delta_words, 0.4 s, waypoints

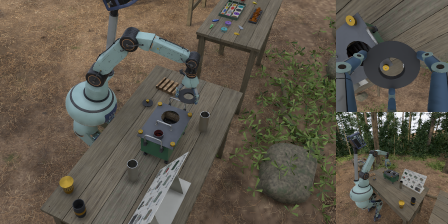R 181 1294 1408, 0 100 0, 100 0 8, 119, tips 0 -68 147, 58 33 147, -60 34 147. Base. Camera 1575, 3 71 70, 100 -5 0

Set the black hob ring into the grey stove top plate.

R up 2 close 15t500536499i454475492m546472493 B501445500
